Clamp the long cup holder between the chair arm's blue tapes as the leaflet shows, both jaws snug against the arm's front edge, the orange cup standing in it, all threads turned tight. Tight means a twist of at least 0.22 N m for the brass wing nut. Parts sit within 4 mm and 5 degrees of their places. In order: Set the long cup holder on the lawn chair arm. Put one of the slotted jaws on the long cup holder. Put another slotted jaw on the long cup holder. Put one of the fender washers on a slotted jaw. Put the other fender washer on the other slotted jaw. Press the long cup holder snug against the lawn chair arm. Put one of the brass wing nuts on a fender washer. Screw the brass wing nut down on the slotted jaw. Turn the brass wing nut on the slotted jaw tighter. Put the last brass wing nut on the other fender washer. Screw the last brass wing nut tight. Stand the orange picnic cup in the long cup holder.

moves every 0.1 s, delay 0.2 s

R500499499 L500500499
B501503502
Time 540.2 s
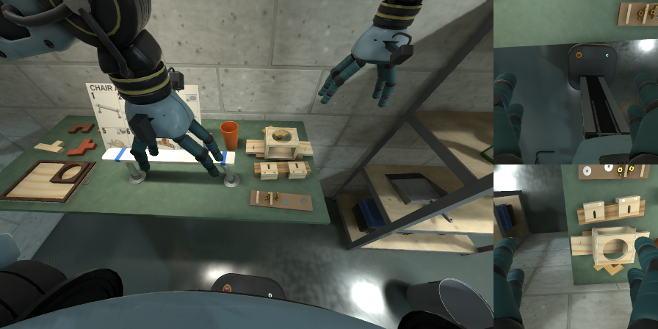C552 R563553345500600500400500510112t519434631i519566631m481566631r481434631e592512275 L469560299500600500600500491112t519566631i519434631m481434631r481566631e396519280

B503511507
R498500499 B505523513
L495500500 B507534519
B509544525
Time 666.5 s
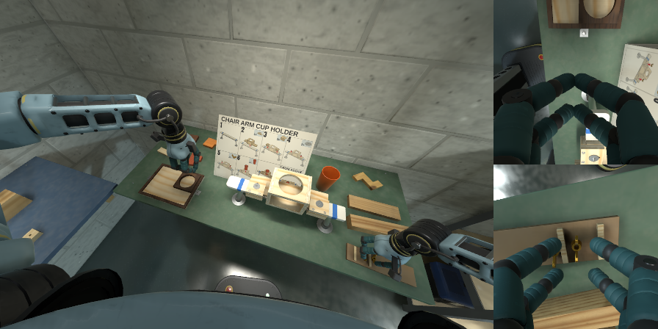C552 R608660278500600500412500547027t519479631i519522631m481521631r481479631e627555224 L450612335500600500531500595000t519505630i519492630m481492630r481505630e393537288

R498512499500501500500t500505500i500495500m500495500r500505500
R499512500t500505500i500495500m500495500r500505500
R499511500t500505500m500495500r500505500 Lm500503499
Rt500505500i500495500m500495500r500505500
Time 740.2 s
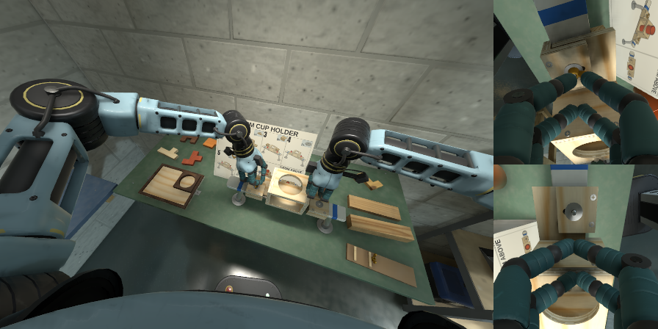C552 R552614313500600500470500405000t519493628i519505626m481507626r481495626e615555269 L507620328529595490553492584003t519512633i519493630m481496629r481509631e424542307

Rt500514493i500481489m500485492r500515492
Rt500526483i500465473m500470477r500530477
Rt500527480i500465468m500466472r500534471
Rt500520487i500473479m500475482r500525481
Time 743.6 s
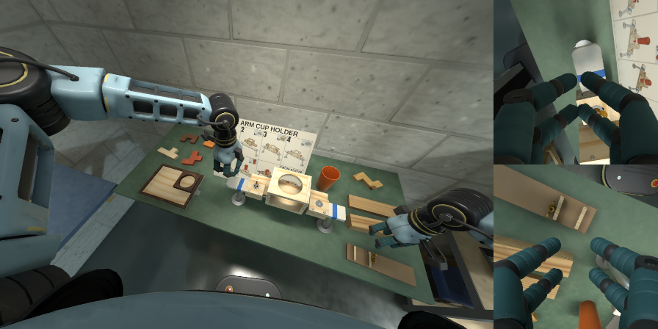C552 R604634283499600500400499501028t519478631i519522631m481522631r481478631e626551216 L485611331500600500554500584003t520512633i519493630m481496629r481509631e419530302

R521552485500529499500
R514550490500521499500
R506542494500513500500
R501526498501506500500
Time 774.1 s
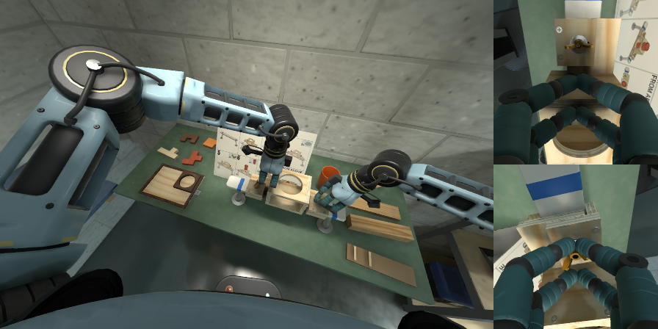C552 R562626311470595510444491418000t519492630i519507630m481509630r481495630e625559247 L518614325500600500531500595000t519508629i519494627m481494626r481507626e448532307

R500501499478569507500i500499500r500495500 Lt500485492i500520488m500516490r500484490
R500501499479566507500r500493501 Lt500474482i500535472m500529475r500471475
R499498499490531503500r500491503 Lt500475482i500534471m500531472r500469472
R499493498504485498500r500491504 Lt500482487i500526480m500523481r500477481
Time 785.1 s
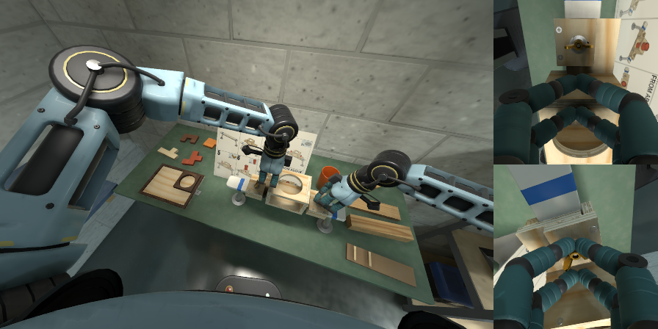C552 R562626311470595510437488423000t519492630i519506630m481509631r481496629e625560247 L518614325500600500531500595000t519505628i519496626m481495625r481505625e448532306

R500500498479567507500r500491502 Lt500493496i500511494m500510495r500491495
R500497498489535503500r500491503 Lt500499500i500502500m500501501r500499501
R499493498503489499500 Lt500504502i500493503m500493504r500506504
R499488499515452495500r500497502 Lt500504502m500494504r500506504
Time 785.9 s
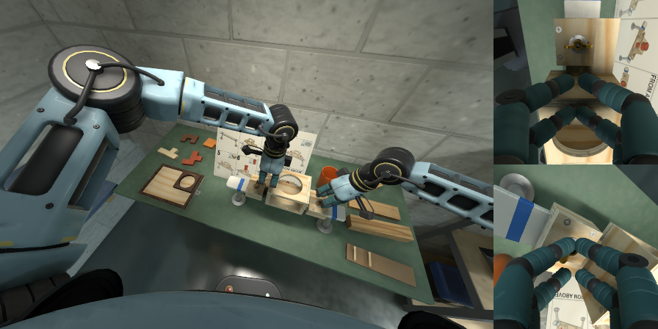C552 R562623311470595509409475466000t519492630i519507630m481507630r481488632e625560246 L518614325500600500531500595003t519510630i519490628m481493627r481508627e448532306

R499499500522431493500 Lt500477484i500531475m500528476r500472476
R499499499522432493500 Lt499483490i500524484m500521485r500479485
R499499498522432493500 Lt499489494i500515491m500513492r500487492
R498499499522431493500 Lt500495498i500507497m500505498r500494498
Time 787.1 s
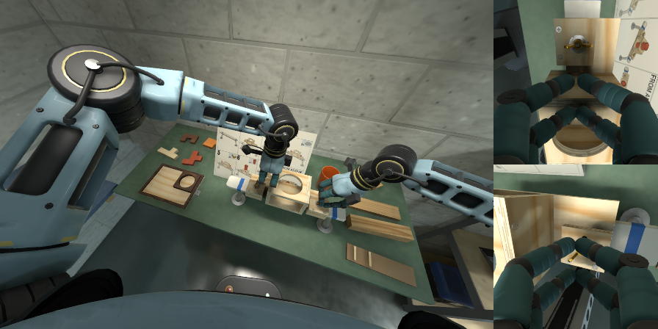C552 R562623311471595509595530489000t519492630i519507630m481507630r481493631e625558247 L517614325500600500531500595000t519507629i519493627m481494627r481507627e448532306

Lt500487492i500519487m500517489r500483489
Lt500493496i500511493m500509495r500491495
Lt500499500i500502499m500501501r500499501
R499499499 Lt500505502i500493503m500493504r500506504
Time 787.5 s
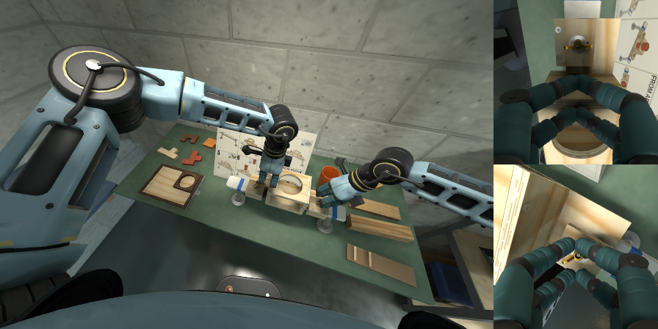C552 R562624311471595509595528516000t519492630i519507630m481507630r481493631e625559247 L517614325500600500531500595000t519506628i519496626m481495625r481505625e448532306

Lt500504502i500494503m500494504r500506504
hold
Lt500492497i500510495m500507497r500494497
Lt500479488i500529481m500522484r500478484
Lt500471479i500539466m500533469r500467469
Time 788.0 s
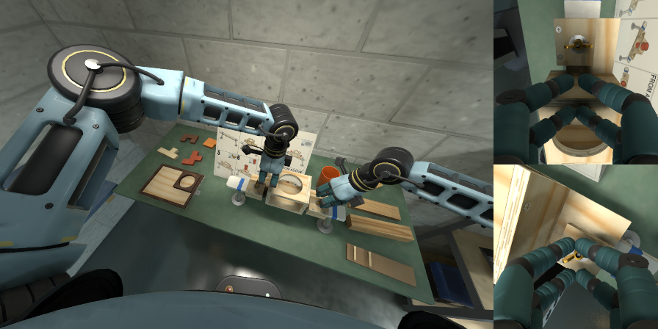C552 R562624311471595509595528516000t519492630i519507630m481507630r481493631e625559247 L518614325500600500531500595003t519510630i519490628m481493627r481507627e448532306

R499500499499504501500 Lt500476483i500532473m500529474r500471474
R499504499493523502500 Lt500482489i500525482m500522484r500478484
R499507499486546505500 Lt500488493i500517489m500515491r500485491
R498506499481562506500 Lt500494497i500509495m500507497r500493497
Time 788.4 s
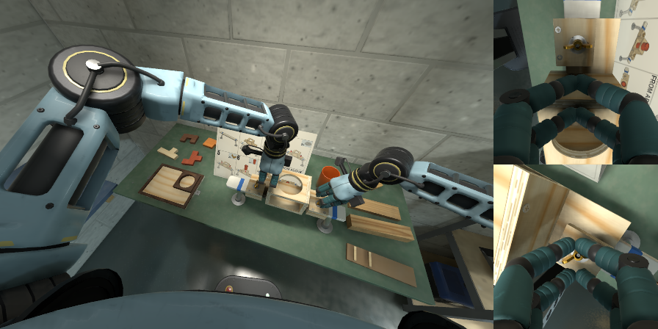C552 R562624311471595509595528514000t519492630i519507630m481507630r481493631e625559247 L517614325500600500531500595000t519505627i519496626m481496625r481505625e448532306

R499503499479567507500 Lt500501501i500500501m500499502r500501502
R499501499479568507500r500502499 Lt500505502i500494503m500493504r500506504
R499500499479569507500i500500501 Lt500504502m500494504
R499500499479569506500e500499501
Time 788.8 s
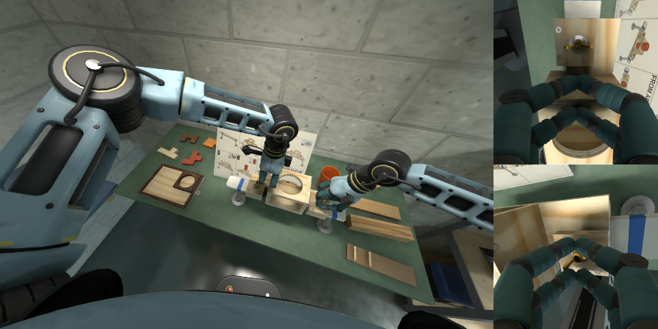C552 R562626311470595509581530449000t519492630i519506630m481507630r481493631e625560247 L517614325500600500531500595000t519506628i519495626m481495625r481506625e448532306

R499500500478569507500r500503498 Lt500488494i500515491m500511493r500488493
R499500500478569507500i500499500 Lt500476485i500532476m500526479r500473479
R499500500478569507500i500498499 Lt500471479i500538467m500533469r500467469
R499500499478568507500i500497498r500501500 Lt500479486i500529477m500525479r500474479
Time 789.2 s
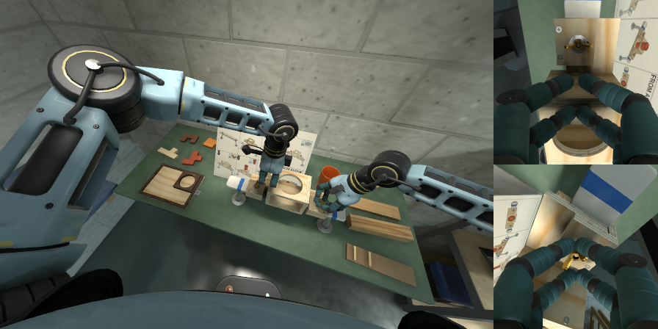C552 R562627311471595510510513401000t519492630i519507631m481508630r481494630e625560247 L518614325500600500531500595000t519508629i519492628m481493627r481508627e448532307

R499500499479568507500i500498499r500499502 Lt500485491i500522485m500518487r500482487
R499500499479569507500i500500499r500496503e499498503 Lt500491495i500513492m500511494r500489494
R499501499478569507500r500493504 Lt500497499i500505498m500503499r500497499
R500501499478569507500r500491505 Lt500503502i500495503m500494504r500506504
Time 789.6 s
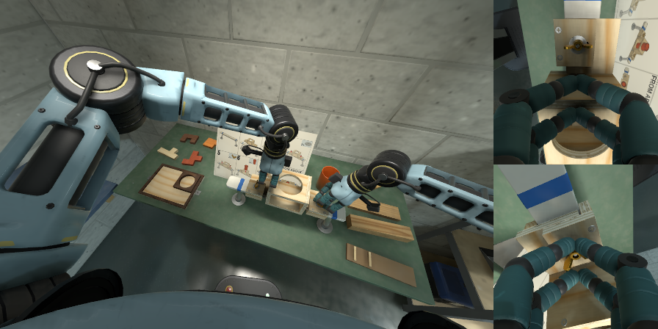C552 R562626311470595510433486427000t519492630i519506630m481509631r481496628e625561247 L518614325500600500531500595000t519505627i519496625m481495625r481505625e448532306

R500500499480561506500i500499500r500489504 Lt500504502i500494503m500494504r500506504
R500496499493521502500i500499500
R499492499507477498500r500494501 Lt500495498i500506497m500503499r500497499
R498487499517445495500r500501498 Lt500482490i500525484m500520487r500481487
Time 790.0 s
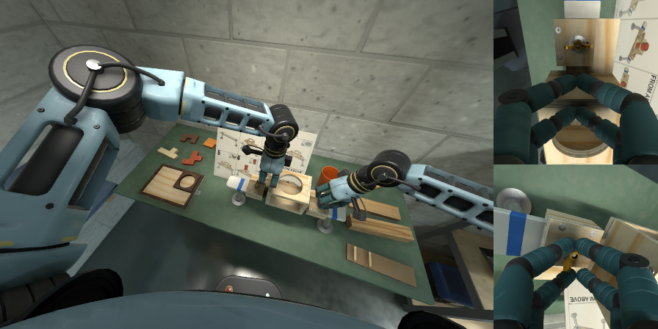C552 R562626311471595509405470506000t519493630i519507630m481508630r481491632e625560247 L518614325500600500531500595000t519508629i519492628m481493626r481507626e448532306

R498486499521434493500r500504497 Lt500472481i500538469m500532472r500468472
R499489499522431493500r500504497 Lt500476483i500533472m500529474r500471474
R499494499522431493500 Lt500482488i500525481m500522483r500478483
R499498499521431493500e500497502 Lt500488493i500517489m500515491r500485491
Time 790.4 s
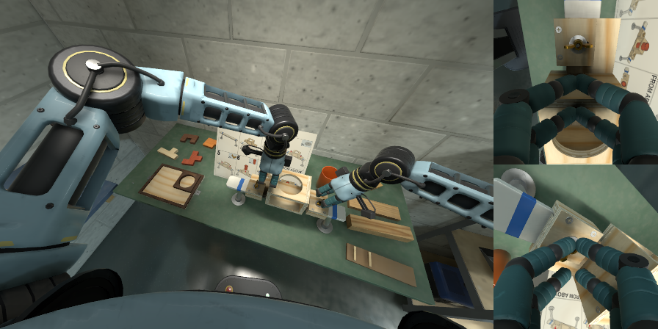C552 R562623311470595509412476460000t519493630i519507630m481507630r481488632e625559246 L517614325500600500531500595000t519505628i519495626m481495625r481505625e448532306

R498500499521431493500 Lt500494497i500509495m500507497r500493497
R498499499522431493500 Lt500500501i500500501m500499502r500501502
R498499499522432493500 Lt500504502i500494502m500493504r500506504
R499499499522432493500 Lt500504502i500494502m500494504
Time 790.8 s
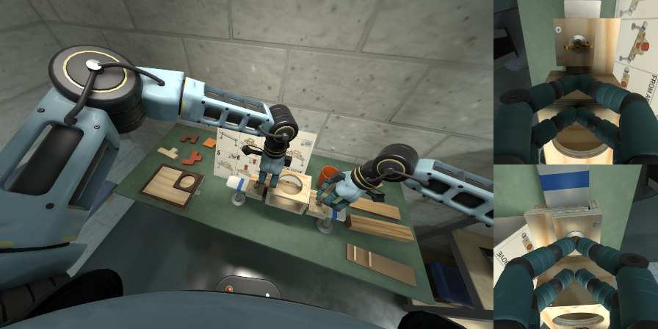C552 R562622311470595509473501404000t519493630i519507630m481507630r481490630e625559246 L517614325500600500531500595000t519506628i519495626m481495625r481506625e448532306

R499500499522432493500 Li500496501r500505503
R499500500522431493500 Lt500489494i500516491m500512493r500488493
R499501500522431493500 Lt500476485i500533477m500526479r500473479
R499505500521431492500 Lt500471479i500538468m500533469r500467469
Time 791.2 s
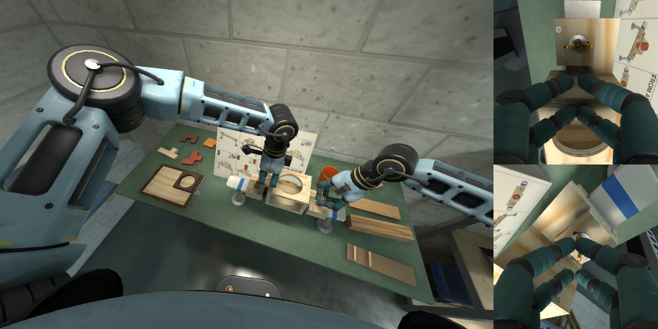C552 R562622311470595509554525420000t519493630i519507630m481507630r481490630e625559247 L518614325500600500531500595003t519510630i519490628m481493627r481508627e448532306

R499509499519439493500e500499502 Lt500479486i500529478m500525479r500474479
R499512498507479498500 Lt500484491i500521486m500518487r500482487
R499511498493524503500 Lt500490495i500513492m500511494r500489494
R500508498483555506500 Lt500497499i500504498m500503500r500497500
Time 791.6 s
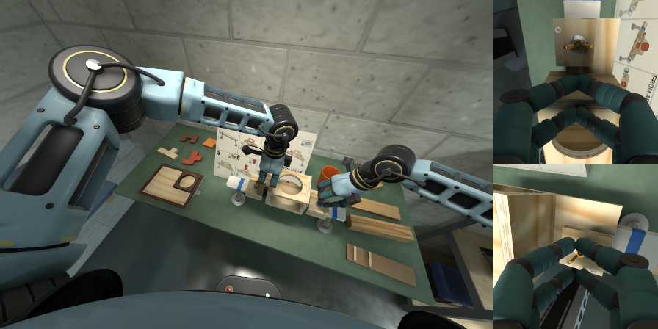C552 R562623311471595509595530494000t519493630i519507630m481507630r481490630e625560247 L517614325500600500531500595000t519505628i519496625m481496625r481505625e448532306

R499504499480566506500 Lt500503502i500495503m500494504r500506504
R499502499478569506500 Lt500504502i500494503m500494504r500506504
R499500499478569507500
R499500500479569507500 Lt500495498i500506497m500503499r500497499
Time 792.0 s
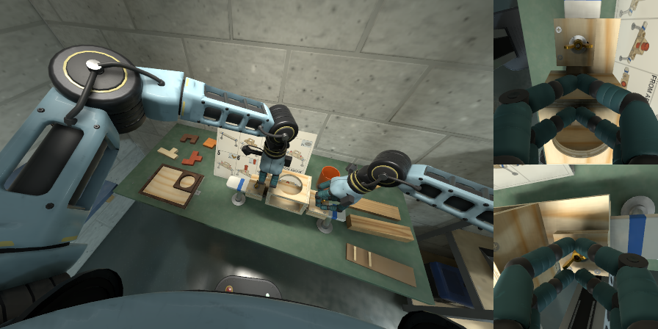C552 R562627311470595509581530449000t519493630i519506630m481507630r481491630e625560247 L517614325500600500531500595000t519507629i519494626m481494626r481506626e448532306

R499500500479569507500 Lt500481490i500525484m500520487r500480487
R499500500479569507500 Lt500471480i500538468m500532471r500468471
R499500500478569507500e500498502 Lt500476483i500533473m500529474r500471474
R500500500478569507500r500499500 Lt500482488i500525481m500522483r500478483
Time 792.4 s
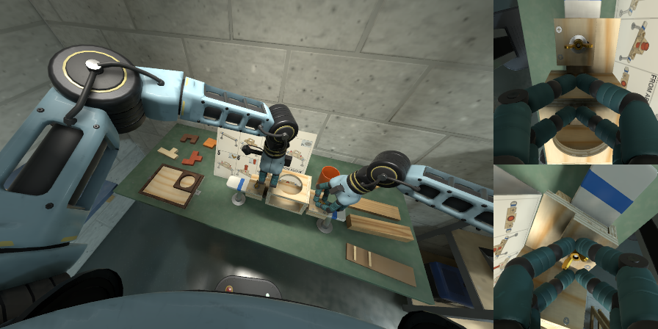C552 R562627311470595510511513401000t519493630i519507630m481507630r481491630e625561247 L518614325500600500531500595000t519506629i519495627m481494626r481506626e448532307

R500500500478569507500 Lt500488493i500517489m500515491r500485491
R500501499478568507500 Lt500494497i500509495m500507497r500493497
R500501499478568507500 Lt500501500i500499500m500499502r500501502
R499501499478569507500 Lt500504502i500494503m500494504r500506504
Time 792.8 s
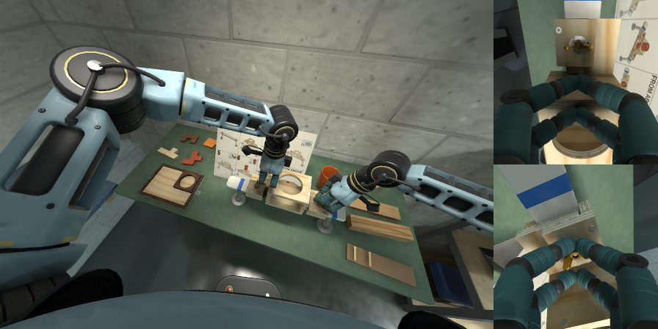C552 R562627311470595510432486428000t519493630i519507630m481507630r481494628e625560247 L518614325500600500531500595000t519505628i519496626m481495625r481505625e448532306

R499500499481561506500 Lt500504502m500494504
R499496499493522502500 Li500496502
R499491498507477498500 Lt500489494i500516491m500511493r500488493
R499487499517445494500e501494500 Lt500476484i500532476m500526479r500474479
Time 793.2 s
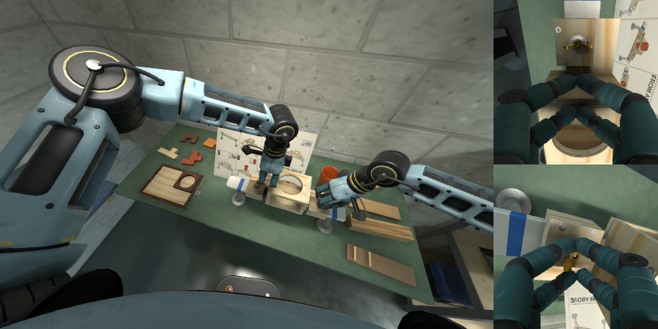C552 R562627311471595510405470506000t519493630i519507630m481508630r481493628e625561247 L518614325500600500531500595001t519509630i519492628m481493627r481507627e448532306

R499486499521433493500 Lt500471479i500538467m500533469r500467469
R499490499521431493500 Lt500479486i500529477m500525479r500475479
R498494499521431493500 Lt500485491i500521485m500518487r500482487
R498498499521431493500 Lt500491495i500513492m500511494r500489494
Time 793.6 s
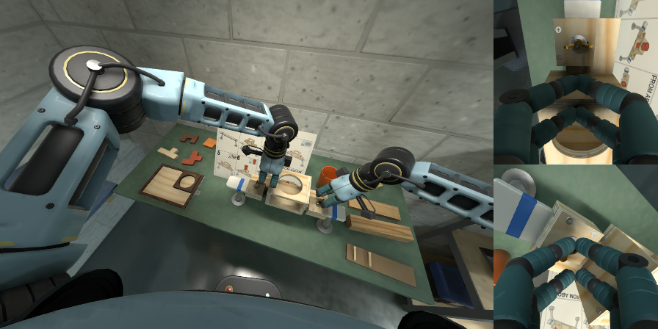C552 R562623311471595510412477460000t519493630i519507630m481507630r481491629e625560246 L517614325500600500531500595000t519505627i519496626m481495625r481505625e448532306

R498499499522431493500 Lt500497499i500505498m500503500r500497500
R499500499522432493500 Lt500503502i500495502m500494504r500506504
R499500499522432493500 Lt500504502i500494503m500494504r500506504
R499500499522432493500
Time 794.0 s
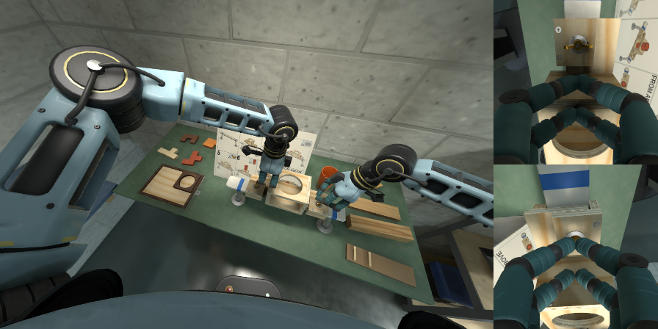C552 R562622311470595509473501404000t519493630i519507630m481507630r481491629e625560246 L517614325500600500531500595000t519506628i519495626m481495625r481506625e448532306

R499499499522431493500e500498501 Lt500495498i500506498m500503499r500497499
R499499500521431493500 Lt500482490i500525484m500520487r500480487
R499500500521431493500 Lt500472481i500538469m500532472r500468472
R499505500522432493500 Lt500476483i500533472m500529474r500471474
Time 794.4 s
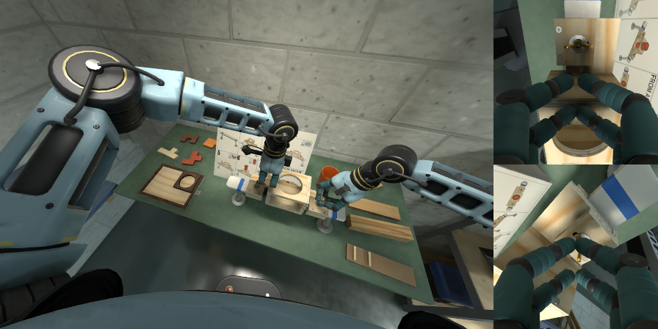C552 R562622311470595509554525420000t519493630i519507630m481507630r481491629e625560246 L517614325500600500531500595001t519509629i519491628m481493627r481508627e448532306

R499509499521436493500 Lt500482489i500526481m500522483r500478483
R499508498515455495500 Lt500488494i500518489m500515491r500485491
Lt500494497i500509495m500507497r500493497
R499501499502493499500 Lt500501501i500501500m500499502r500501502
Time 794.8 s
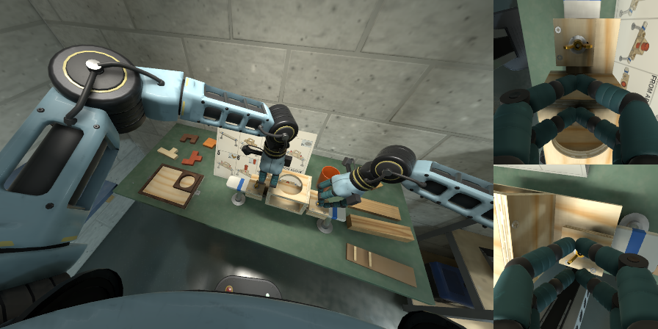C552 R562623311470595509595530495000t519493630i519507630m481507630r481491629e625560246 L517614325500600500531500595000t519505628i519496626m481496625r481505625e448532306

Lt500504502i500494502m500493504r500506504
Lt500504502m500494504
hold
Lt500488493i500517490m500513492r500487492
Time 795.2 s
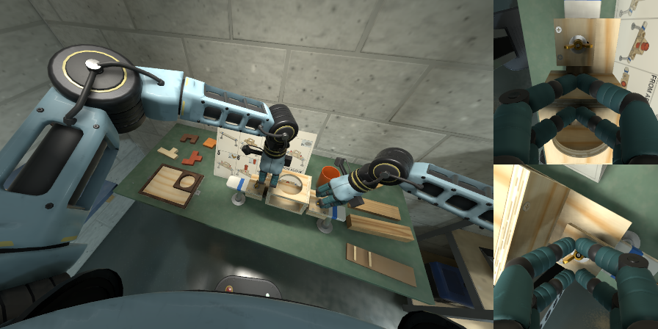C552 R562625311471595509595528516000t519493630i519507630m481507630r481491629e625560247 L517614325500600500531500595000t519507629i519494627m481494626r481507626e448532306

Lt500475484i500533475m500527478r500472478
R499499499 Lt500472479i500538468m500533469r500467469
Lt500479487i500528479m500525480r500475480
Lt500485492i500520487m500518488r500482488
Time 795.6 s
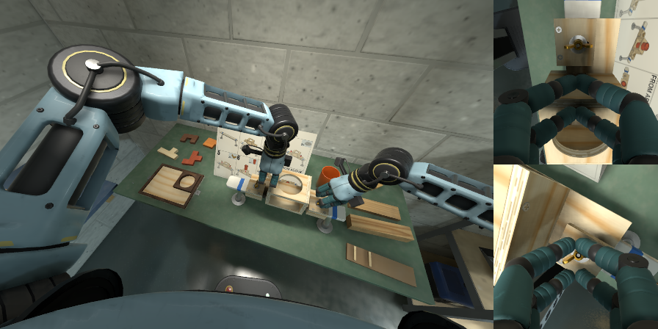C552 R562625311471595509595528516000t519493630i519507630m481507630r481491629e625560247 L517614325500600500531500595000t519505628i519495626m481495625r481505625e448532306

Lt500491496i500512494m500510495r500490495
R499500499499505501500 Lt500497499i500503499m500502500r500498500
R499504499493523502500 Lt500504502i500494503m500493504r500506504
R499507500487542504500 Lm500494504r500506504
R499507500483555506500e499500503
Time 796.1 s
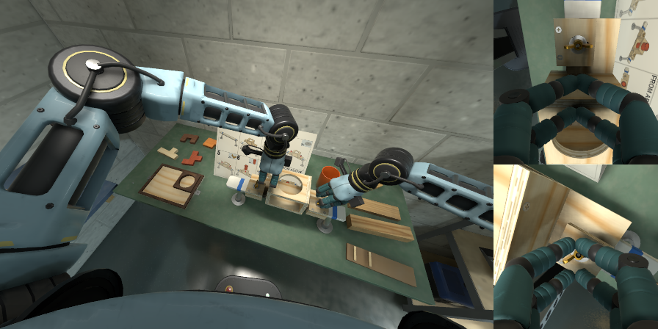C552 R562625311471595510595528514000t519493630i519507630m481507630r481491629e625560246 L517614325500600500531500595000t519506628i519495626m481495625r481506625e448532306

R499503500482559506500e500497502 Lt500494497i500508496m500505498r500495498
R499501499481560506500 Lt500480489i500527483m500521485r500479485
R499500499481560506500 Lt500471480i500538468m500533470r500467470
R499500499481561506500 Lt500476484i500532474m500529475r500471475
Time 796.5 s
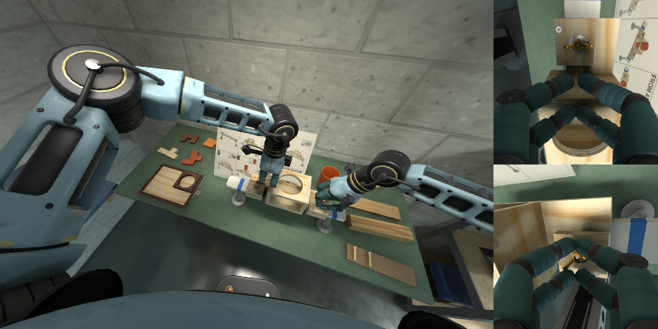C552 R562627311470595510584531455000t519493630i519507630m481507630r481491629e625560247 L518614325500600500531500595001t519508629i519492628m481493627r481508627e448532306

R499500500482559506500 Lt500482489i500525482m500521484r500479484
R499500500484552505500 Lt500488493i500517489m500514491r500486491
R499499500486544504500i500499500 Lt500494497i500508495m500506497r500494497
R500499500488539504500 Lt500501500i500499500m500498502r500502502
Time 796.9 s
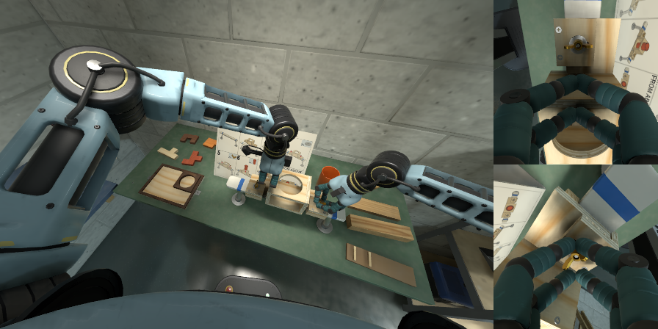C552 R562627311470595509527518405000t519493630i519507630m481507630r481492629e625560247 L517614325500600500531500595000t519505628i519496626m481495625r481505625e448532306

R500500500488538504500i500498500 Lt500504502i500494502m500494504r500506504
R500500500488538504500i500497499 Lt500504502m500494504
R500500500488538504500i500496499 Li500496502
R500500500488538503500i500496498 Lt500487493i500517490m500513492r500487492
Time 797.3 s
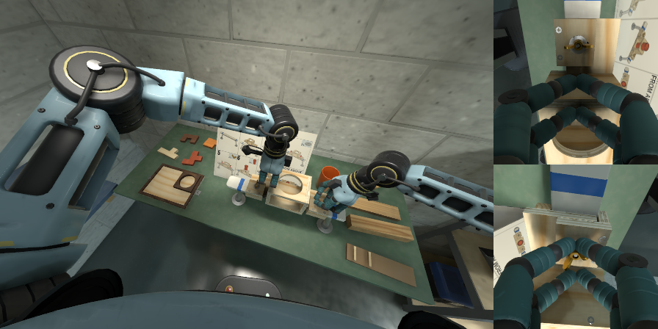C552 R562627311470595510475502403000t519493630i519507631m481507630r481493628e625561247 L518614325500600500531500595000t519507629i519493627m481494626r481507626e448532306

R500500500488538503500 Lt500475484i500533476m500527478r500472478
R500501500488538504500 Lt500472480i500538468m500533470r500467470
R499501499489535504500i500502500 Lt500480487i500529479m500525480r500475480
R499501499492524502500i500505501 Lt500485492i500521487m500518488r500482488
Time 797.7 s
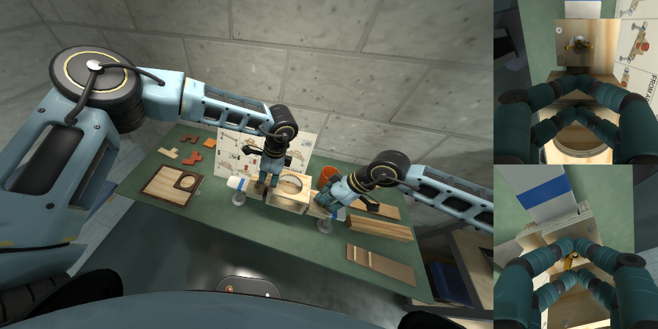C552 R562627311471595510435487425000t519492631i519505630m481508630r481495627e625561247 L518614325500600500531500595000t519505628i519495626m481495625r481505625e448532307

R499501498496512501500i500508502 Lt500491495i500512493m500510494r500490494
Ri500511503 Lt500498499i500504498m500502500r500498500
Ri500513504 Lt500504502i500494503m500493504r500507504
Ri500516505 Lt500504502m500494504r500506504
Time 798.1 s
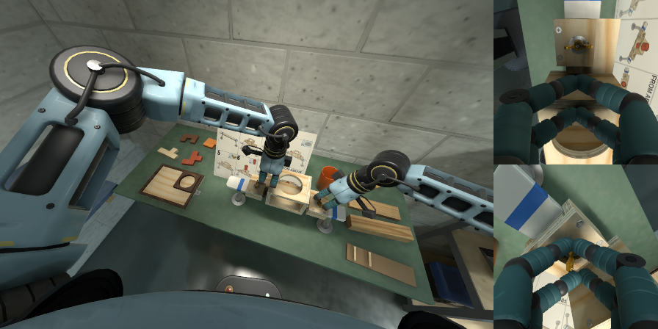C552 R562627311471595510416479451000t519491631i519503629m481510631r481498626e625561247 L517614325500600500531500595000t519506628i519496626m481495625r481505625e448532306

hold
Lt500496498i500504498m500501500r500499500
Lt500482490i500524485m500518488r500482488
Lt500472481i500537470m500531473r500469473
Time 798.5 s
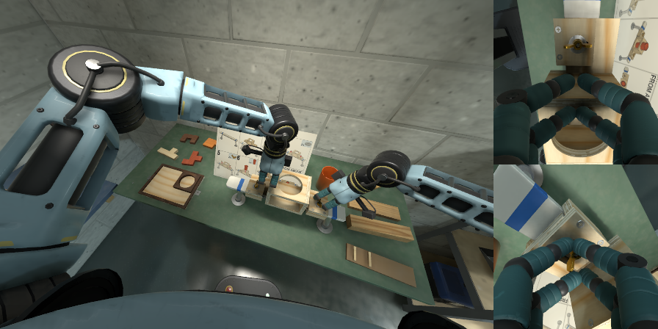C552 R562627311470595510415479451000t519491631i519504629m481510631r481499626e625561246 L517614325500600500531500595002t519510630i519491628m481493627r481508627e448532306

Lm500530473
R498500498 Lt500482489i500526481m500522483r500477483
Lt500487493i500519488m500515490r500485490
R498500498500498500500 Lt500494497i500510494m500508496r500492496
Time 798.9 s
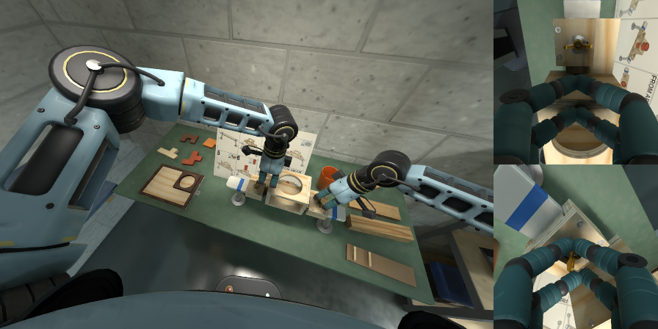C552 R562627311470595510415479451000t519491631i519504629m481510631r481499626e624561246 L517614324500600500531500595000t519505627i519496626m481496625r481505625e448532306

R498500498504487498500 Lt500500501i500501500m500500502r500500502
R498500498508475497500e500497502 Lt500504503i500494503m500494505r500506505
R498498498510468497500i500502502 Lt500504502m500494504r500506504
R498496499510468497500i500499501
R498491500508475497500i500493499 Lt500488493i500517490m500513492r500487492
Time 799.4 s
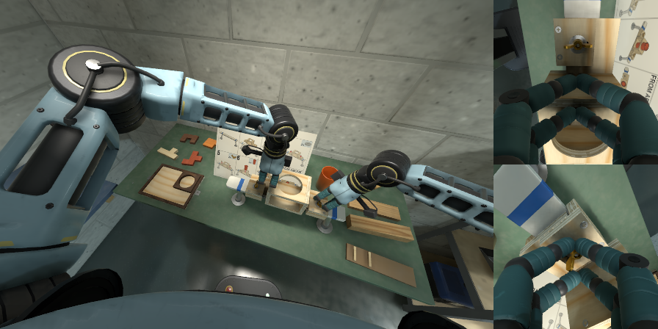C552 R562627311471595510423482439000t519492630i519508630m481510631r481497627e624561247 L517614325500600500531500595000t519507629i519494627m481494626r481507626e448532306

R499487500505483498500i500495499 Lt500475483i500534474m500527477r500472477
R499485499503491499500i500498499 Lt500472480i500538467m500533469r500467469
R499486499 Lt500479487i500529478m500525480r500475480
R499490498 Lt500486492i500521486m500518488r500482488
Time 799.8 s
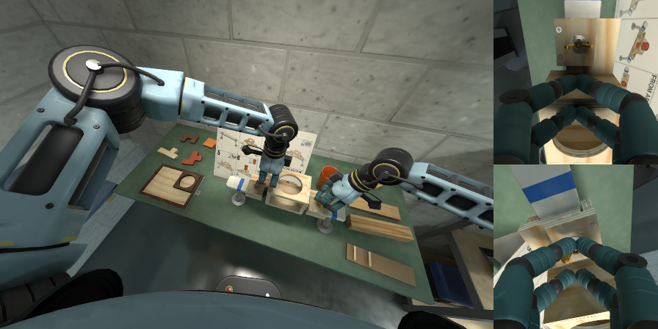C552 R562624311470595510446492416000t519493630i519507631m481507630r481491629e625560247 L517614325500600500531500595000t519505628i519495626m481495625r481505625e448532306

Lt500492496i500513493m500510495r500490495
Lt500498499i500504498m500502500r500498500
Lt500504502i500494502m500493504r500507504
Lt500504502i500494502m500494504r500506504
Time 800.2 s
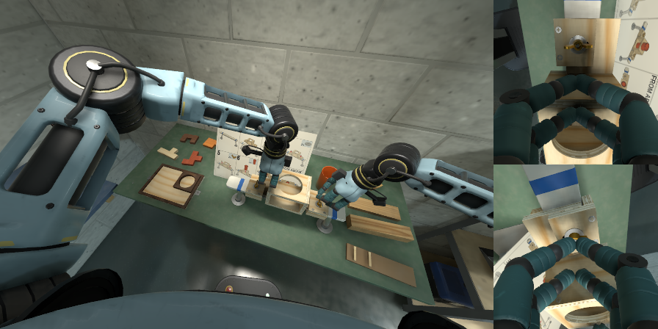C552 R562620311470595510449493414000t519493630i519507631m481507630r481491629e625559246 L517614325500600500531500595000t519505628i519495626m481495625r481505625e448532306

hold
Lt500494498i500508497m500505498r500495498
R498500500 Lt500480489i500527483m500521485r500479485
R498500501 Lt500471480i500539468m500533470r500467470
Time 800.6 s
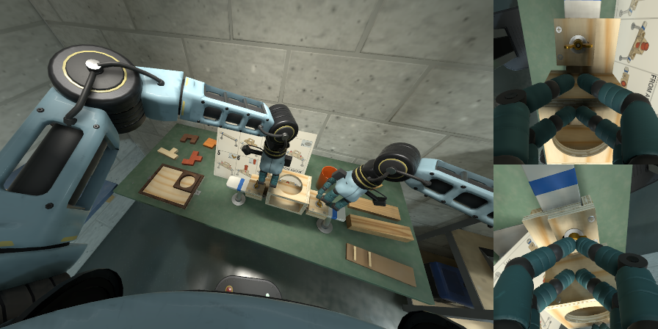C552 R562621311470595510449493414000t519493630i519507631m481507630r481491629e625559246 L518614325500600500531500595003t519509630i519490628m481493627r481507627e448532306

Lt500477483i500532473m500528475r500471475
Lt500483489i500525482m500521484r500479484
Lt500489493i500517489m500514491r500486491
Lt500495497i500508495m500506497r500494497
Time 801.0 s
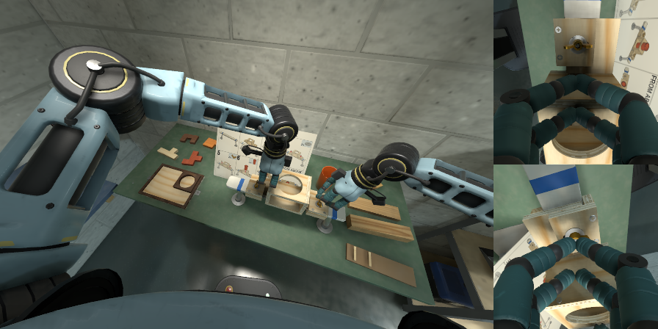C552 R562621311470595510449493414000t519493630i519507631m481507630r481491629e625559246 L517614325500600500531500595000t519505628i519496626m481496625r481505625e448532306

Lt500501501i500499501m500498503r500502503
R499499499 Lt500504502i500494502m500494504r500506504
Li500494503r500506504
Li500496502m500495503
Lt500490495i500514493m500510495r500490495
